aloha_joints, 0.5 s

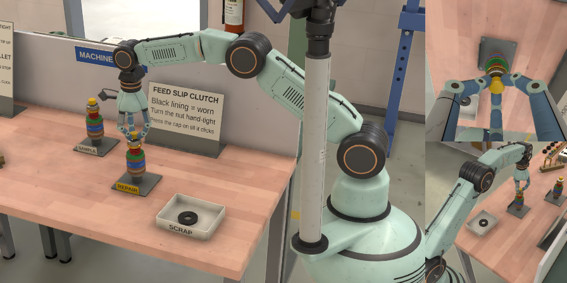R joints -38 47 53 -3 75 113, 515 399 179, 1 2 -100, 27 -96 -1, 17, tips 0 -16 145, 15 8 145, -14 8 145. Torso joints 308. Base. Camera -838 962 1000, 73 -46 -50, -52 -85 1
[-0.659, 0.820, 0.932, -0.051, 1.302, 1.964, 0.12, 0.000, -0.016, 0.145, 0.015, 0.008, 0.145, -0.014, 0.008, 0.145, 0.308, 0.000, 0.000, 0.000]

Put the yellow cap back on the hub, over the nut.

[-0.659, 0.841, 0.923, -0.052, 1.297, 1.962, 0.16, 0.000, 0.012, 0.127, -0.020, -0.013, 0.116, 0.020, -0.012, 0.116, 0.307, 0.000, 0.000, 0.000]
